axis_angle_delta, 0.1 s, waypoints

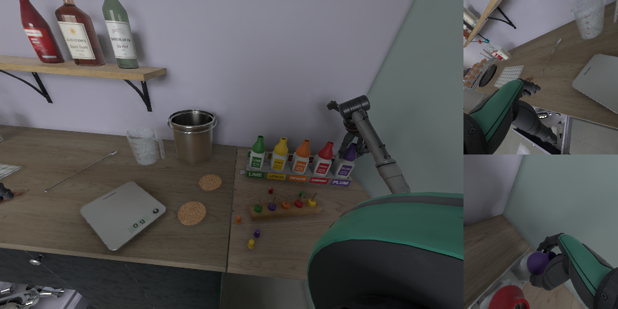R 279 -760 143, 0 0 -100, -39 -92 0, 50, tips 15 14 125, 25 79 126, 6 79 126, -10 41 60, -21 40 53. L 572 207 153, 0 0 -100, -100 0 0, 96, tips 15 12 123, 21 -106 124, 4 -106 125, -13 -107 122, -28 -104 102. Base. Head -36 29. Camera 121 -53 474, 66 -51 -56, -58 -81 6

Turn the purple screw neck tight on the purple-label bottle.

right position: 0.0 0.0 -0.1; rotation: 0.02 -0.01 1.00 24.0; gripper: 6.0; thumb: 0.0 -0.5 0.0; index: 0.0 0.6 0.0; middle: 0.0 0.5 0.0; ring: 0.0 -0.1 0.4; little: 0.0 0.0 0.3
left position: 0.0 0.0 0.0; rotation: -0.24 -0.97 0.03 0.1
base: 0.0 0.0 0.0
head: 1.0 0.7
